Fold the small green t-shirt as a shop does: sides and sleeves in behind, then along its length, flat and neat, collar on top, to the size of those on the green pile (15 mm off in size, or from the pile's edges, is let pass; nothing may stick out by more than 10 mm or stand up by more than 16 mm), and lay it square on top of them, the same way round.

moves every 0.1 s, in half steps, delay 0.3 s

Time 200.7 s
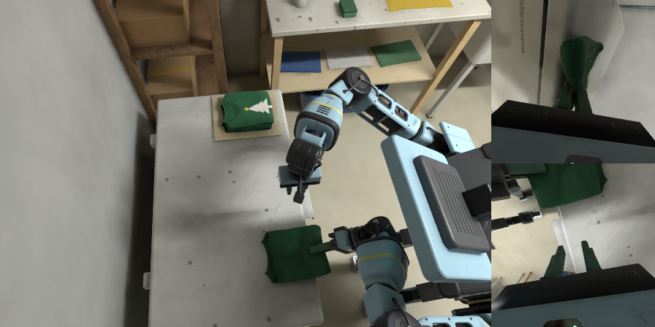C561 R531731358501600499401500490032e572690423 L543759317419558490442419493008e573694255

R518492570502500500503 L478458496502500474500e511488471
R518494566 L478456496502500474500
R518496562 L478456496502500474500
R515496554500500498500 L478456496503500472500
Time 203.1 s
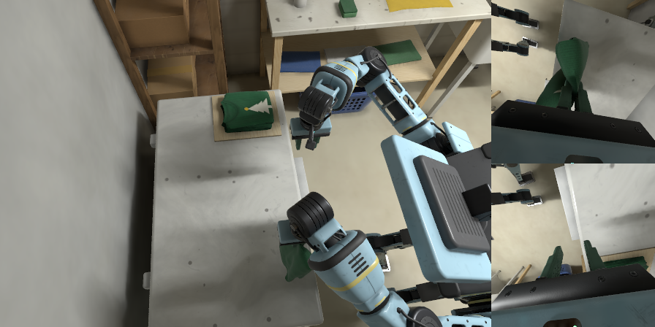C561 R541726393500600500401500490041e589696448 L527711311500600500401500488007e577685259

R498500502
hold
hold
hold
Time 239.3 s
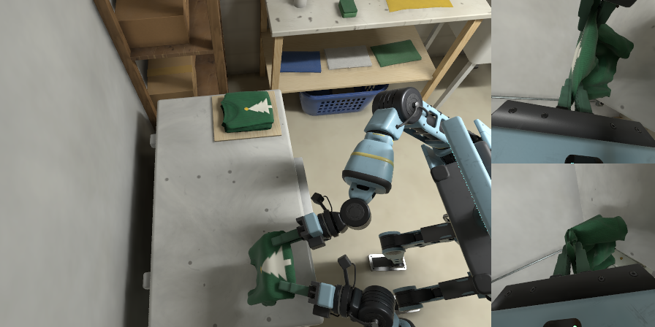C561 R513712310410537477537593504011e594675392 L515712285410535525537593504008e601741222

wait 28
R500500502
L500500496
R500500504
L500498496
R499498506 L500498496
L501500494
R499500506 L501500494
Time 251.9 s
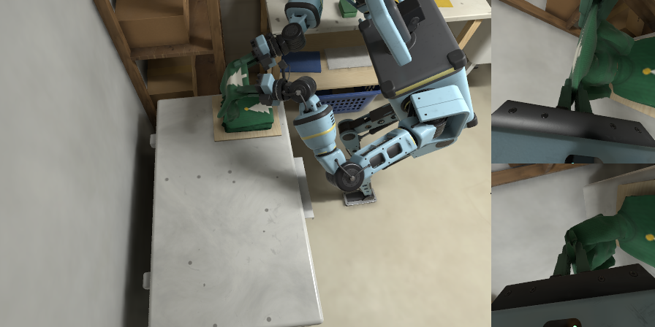C561 R484712465410537477537593504011e566675546 L487712438410535526537593503008e573741375

R476510504e495506490 L476510502
R476514504e495506490 L476512502
R476516504 L476514502
R476518504 L476518502
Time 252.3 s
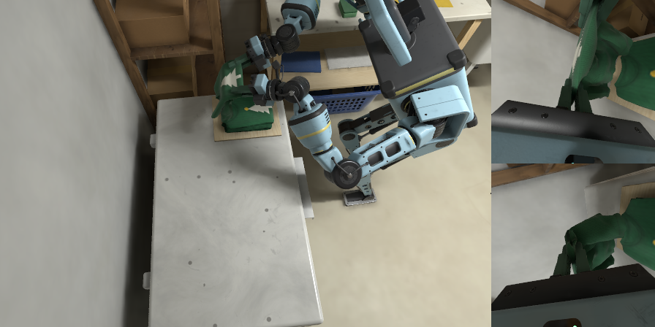C561 R478714465410537477537593504011e566675543 L481714439410535526538593504008e571741378

R476522504 L476522502
R476524504 L476524502
R482528504 L482528500
R488530503 L488530501
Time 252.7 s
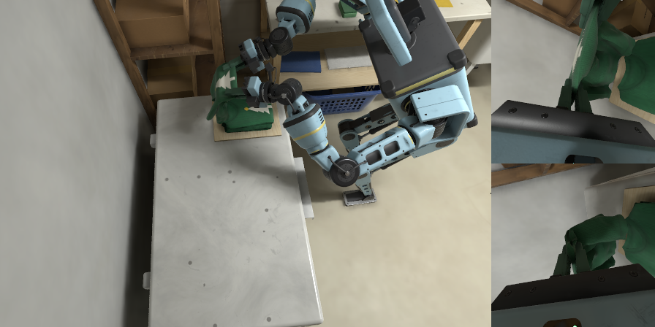C561 R474717466410537477537593503011e565677541 L476717439410536526538593504008e570742380

R502530502 L502528500
R514530503 L514528499
R522524504 L522524500
R528520504 L528520500e513516483
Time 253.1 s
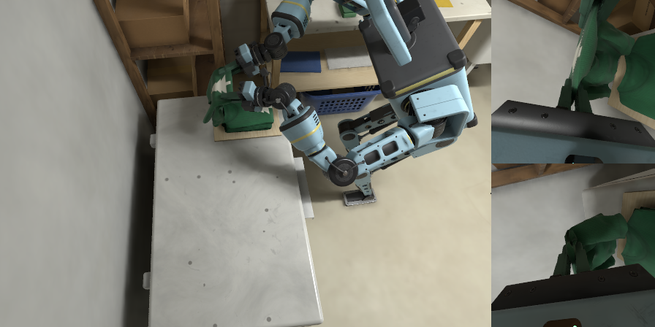C561 R470723466410537477537593503011e562681541 L473724440410536526538593504008e570745381

R530518505 L530516501e514512481
R532516505 L532516503e513514485
R530516505 L530516503e513514487
R528516504 L528516502
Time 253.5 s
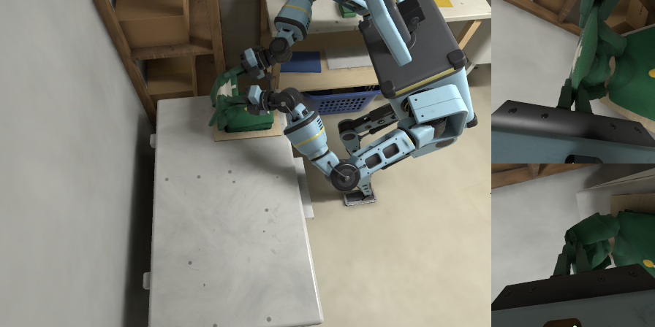C561 R476729467410537477537593504011e562682542 L478728440410535526537593504008e573749379

R526516504 L528518500
R526516504 L526518500
R526516504 L524518500
R522516504 L522516502
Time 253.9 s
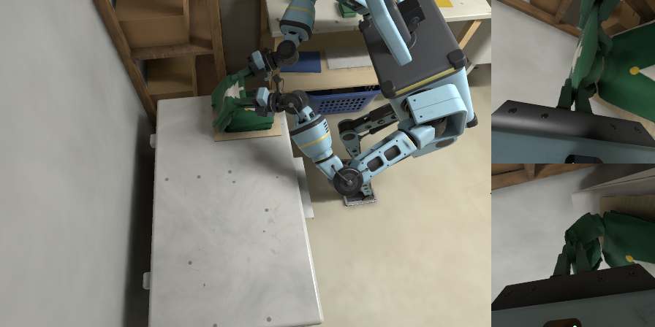C561 R482732467410537476537593503011e562681545 L485732441410535526537593504008e576752376

R520518504 L522516502
R520520504e493512507 L520516500
R518518504e491516511 L518518500
R516516503e491516509 L516516499
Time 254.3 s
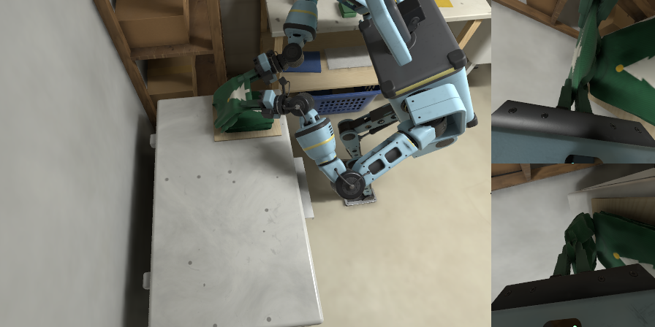C561 R487735468410537476537593503011e562681546 L490736441410535526537593504008e578756374

R510510503e494512505
Re498506502
L500502498
hold
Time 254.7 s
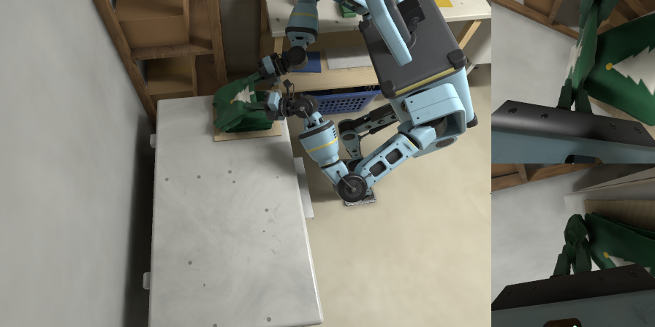C561 R491739468410537476537593503011e560684548 L493739442410535526537593504008e581759373

hold
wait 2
R506506501 L506504499
R512510501 L512510501e507500493
R514514503502500500500 L514514501
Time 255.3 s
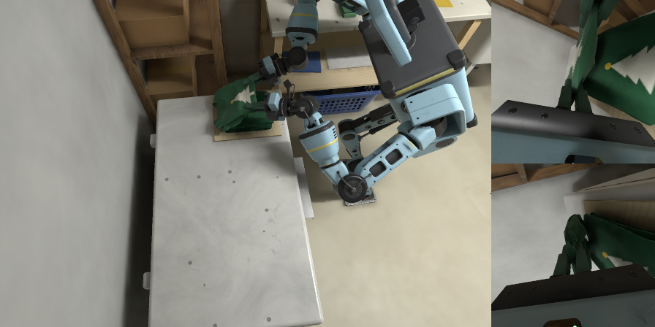C561 R491739468410537476537593503011e560685548 L494739442410535526537593503008e581759373

R516516503 L516514499500500502500
R518516502500500502500 L518516500
R518516502 L518516502500498502500
R520518504500502502500 L518516502500498504500
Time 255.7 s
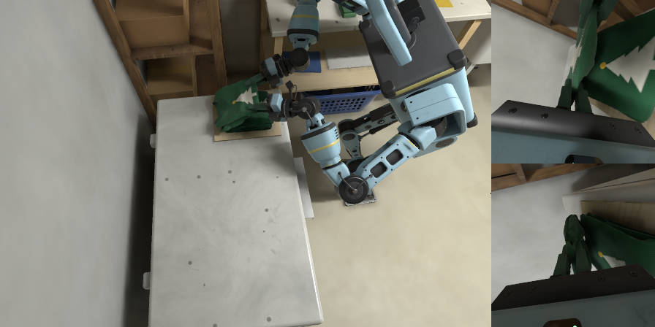C561 R493741469410537477537593504011e560685548 L496742442410535526537593503008e582760372

R520520504500502504500 L520516502500500504500
R520520502500500504500 L520518502500500504500
R520520502500500504500 L520518502499500506500
R520520502499500506500 L520518502499500506500
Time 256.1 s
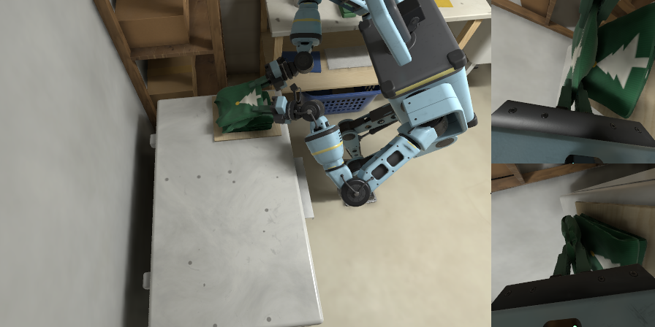C561 R498745469409535477535593504011e559686548 L500745442409533525535593503008e585763371

R520518500499500506500 L520518502499500506500
R518514500499500506500 L518514504499500506500e515512493
R518512500499500506500 L518512506499500506500e512510495
R516512499 L518510506
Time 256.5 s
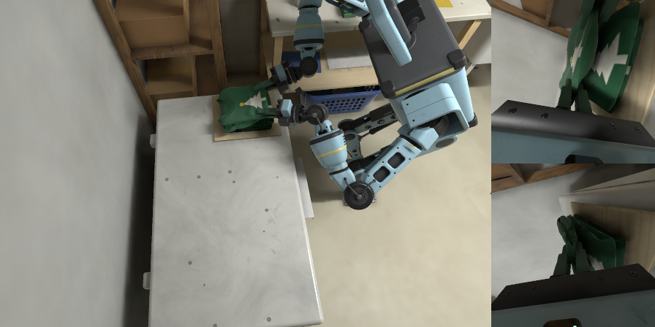C561 R502749469408532476532595503011e558689547 L504749443408530525532595503008e589767369

R514510499500500504500 L514510503500500504500
R508506499 L508506503
hold
hold
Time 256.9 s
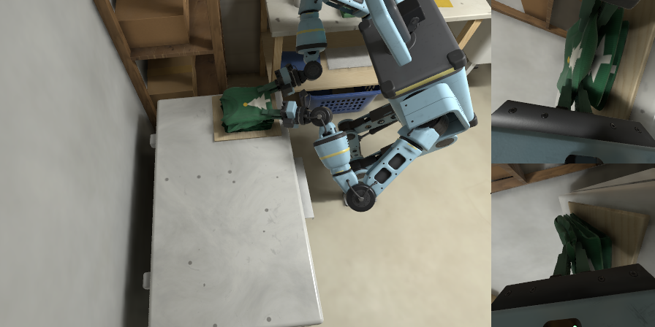C561 R506752469407527476528596502010e557691545 L508752444407526525528596503008e592771368

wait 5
R502500498
R502500496500498500500 L502500504502502500500
R503500494500496500500 L501500506502504500500
R503500494 L502500504502506500500
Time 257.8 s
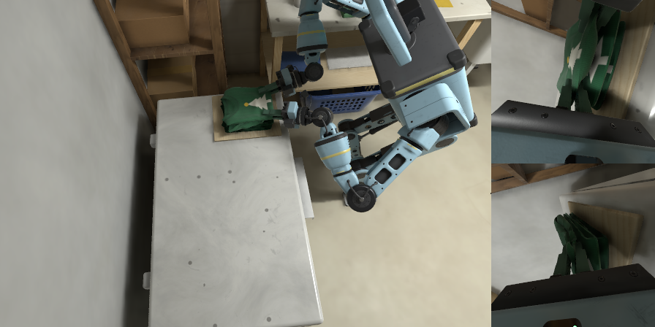C561 R506752469407527476527596503010e557691544 L509752444407526525527596502008e593771368

R502500496498496500500 L502500502
R503500494 L502500504500504500500
R502500496500496500500 L501500506502506500500
R503500494500496500500 L500500504
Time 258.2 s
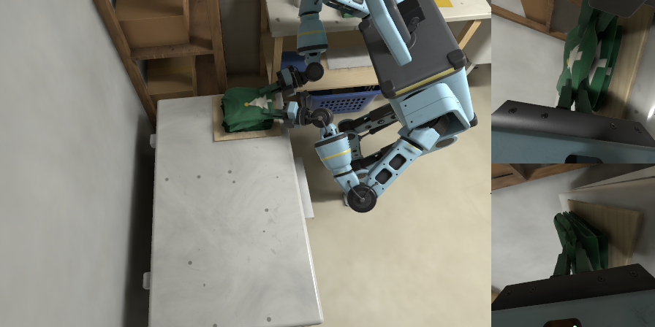C561 R507752468407527474527596503010e557691544 L509752445408526528528596503008e593771368

L500500502500502502500
hold
hold
hold
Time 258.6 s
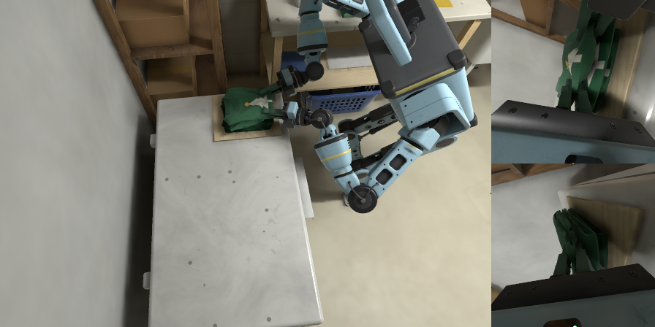C561 R507752467408527472527596503010e557691545 L509752446408525531527596503008e593771367

hold
R500502502500502500500 L500500498500498500500
R499502506 L501498494500496500500
R499500508502504498500 L501498494498494500500
R499500508502506498500 L501500494498494500500
R499498506 L501498494498494500500
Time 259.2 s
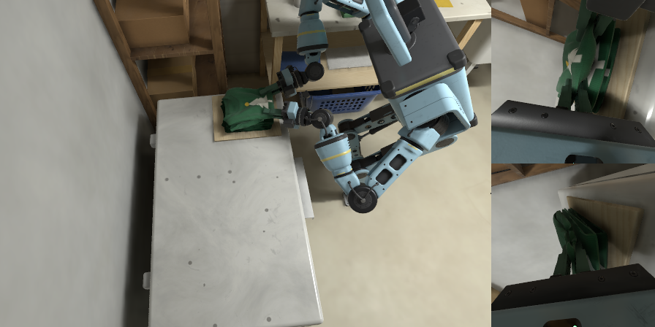C561 R507752467408527472527596503010e557692545 L509752446408525531527596503008e594771368

R499496506500504500510 L501496494498494500506
R498494504500504500503 L500494498
R498492500502502500509 L498492500500500500512
R498492500 L496492500e494490497
